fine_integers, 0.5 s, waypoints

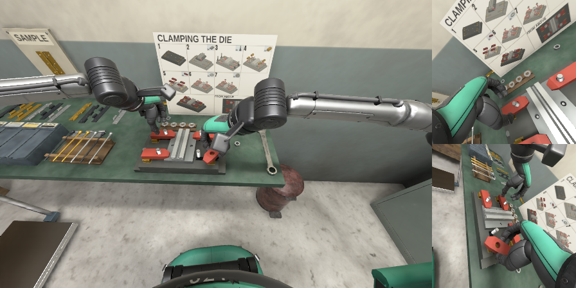R 401 -34 95, -1 0 -100, 74 68 -1, 24, tips 15 27 124, 24 66 125, 7 67 125, -10 43 56, -22 42 51. L 516 144 102, 0 2 -100, -100 9 1, 42, tips 15 -18 124, 24 -75 125, 6 -75 125, -10 -40 66, -21 -39 59. Base. Camera 143 -8 427, 64 -7 -76, -9 -100 1
40074,-3389,9459,-12598,-28705,107,2422,1487,2734,12419,2394,6637,12531,666,6675,12469,-1000,4341,5550,-2209,4174,5072,51596,14351,10167,-21078,23141,271,4186,1533,-1816,12438,2387,-7505,12522,613,-7498,12512,-995,-4008,6617,-2109,-3939,5935,0,0,0

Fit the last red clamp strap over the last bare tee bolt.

41080,102,10774,-22820,-21590,-9,950,1731,5366,11491,2180,5270,12106,543,5417,11988,-1029,4282,5573,-2176,4172,5061,51591,14374,10138,-21080,23144,269,4205,1530,-1846,12434,2389,-7493,12522,609,-7505,12508,-1003,-4008,6629,-2155,-3936,5885,-4,5,1
